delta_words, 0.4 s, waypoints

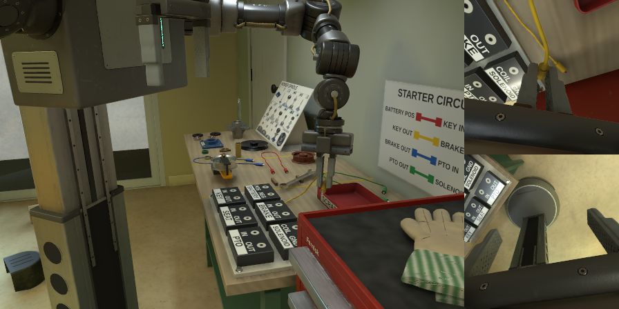R -73 34 519, 0 100 0, -43 0 -91, 110. L 210 321 804, -6 99 -12, 90 0 -45, 11. Base. Camera 454, -1 29 96, 100 3 0

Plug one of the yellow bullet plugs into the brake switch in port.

R right 0 tipaway 0 L left 27 up 26 away 22 tipaway 16 ccw 22 tipright 4 close 11 B500500500
